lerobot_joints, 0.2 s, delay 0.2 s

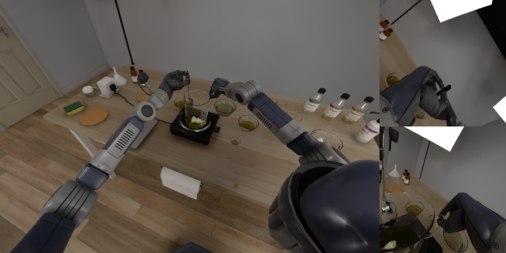R joints 67 64 -73 87 44 -43 39, 645 -365 201, 46 19 -87, 87 -28 40, 0, tips 15 39 123, 17 50 125, 6 45 63, -10 43 56, -22 42 51. L joints -7 59 -50 58 83 -9 55, 623 -243 337, -3 -99 12, -100 4 2, 1, tips 18 -33 107, 19 -55 108, 6 -45 67, -10 -41 60, -21 -40 54. Torso joints 669. Camera 109 -33 631, 64 -26 -72, -38 -92 0
{"right_j1.pos": 67.2, "right_j2.pos": 63.8, "right_j3.pos": -72.9, "right_j4.pos": 87.0, "right_j5.pos": 44.0, "right_j6.pos": -42.6, "right_j7.pos": 38.6, "right_grip.pos": 0, "right_thumb_x.pos": 15.1, "right_thumb_y.pos": 38.6, "right_thumb_z.pos": 123.4, "right_index_x.pos": 16.9, "right_index_y.pos": 50.4, "right_index_z.pos": 125.1, "right_middle_x.pos": 6.5, "right_middle_y.pos": 45.1, "right_middle_z.pos": 62.6, "right_ring_x.pos": -10.3, "right_ring_y.pos": 43.2, "right_ring_z.pos": 56.2, "right_little_x.pos": -22.3, "right_little_y.pos": 41.8, "right_little_z.pos": 50.8, "left_j1.pos": -7.3, "left_j2.pos": 59.4, "left_j3.pos": -49.6, "left_j4.pos": 58.4, "left_j5.pos": 82.7, "left_j6.pos": -9.3, "left_j7.pos": 55.4, "left_grip.pos": 1, "left_thumb_x.pos": 17.8, "left_thumb_y.pos": -33.5, "left_thumb_z.pos": 107.1, "left_index_x.pos": 19.2, "left_index_y.pos": -55.1, "left_index_z.pos": 107.7, "left_middle_x.pos": 6.4, "left_middle_y.pos": -44.5, "left_middle_z.pos": 66.9, "left_ring_x.pos": -10.2, "left_ring_y.pos": -41.3, "left_ring_z.pos": 60.0, "left_little_x.pos": -21.3, "left_little_y.pos": -40.5, "left_little_z.pos": 53.9, "t1.pos": 668.9}

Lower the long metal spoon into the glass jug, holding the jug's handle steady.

{"right_j1.pos": 67.2, "right_j2.pos": 63.8, "right_j3.pos": -72.9, "right_j4.pos": 87.0, "right_j5.pos": 43.9, "right_j6.pos": -42.7, "right_j7.pos": 38.7, "right_grip.pos": 0, "right_thumb_x.pos": 17.2, "right_thumb_y.pos": 50.6, "right_thumb_z.pos": 119.5, "right_index_x.pos": 18.8, "right_index_y.pos": 39.4, "right_index_z.pos": 121.1, "right_middle_x.pos": 6.5, "right_middle_y.pos": 45.3, "right_middle_z.pos": 63.3, "right_ring_x.pos": -10.3, "right_ring_y.pos": 43.1, "right_ring_z.pos": 56.5, "right_little_x.pos": -22.0, "right_little_y.pos": 41.8, "right_little_z.pos": 50.7, "left_j1.pos": -11.1, "left_j2.pos": 50.6, "left_j3.pos": -39.8, "left_j4.pos": 56.3, "left_j5.pos": 97.3, "left_j6.pos": -10.0, "left_j7.pos": 28.6, "left_grip.pos": 0, "left_thumb_x.pos": 17.8, "left_thumb_y.pos": -38.5, "left_thumb_z.pos": 104.1, "left_index_x.pos": 19.9, "left_index_y.pos": -50.5, "left_index_z.pos": 105.0, "left_middle_x.pos": 6.4, "left_middle_y.pos": -44.6, "left_middle_z.pos": 66.8, "left_ring_x.pos": -9.5, "left_ring_y.pos": -40.8, "left_ring_z.pos": 60.2, "left_little_x.pos": -20.8, "left_little_y.pos": -40.4, "left_little_z.pos": 53.7, "t1.pos": 669.4}
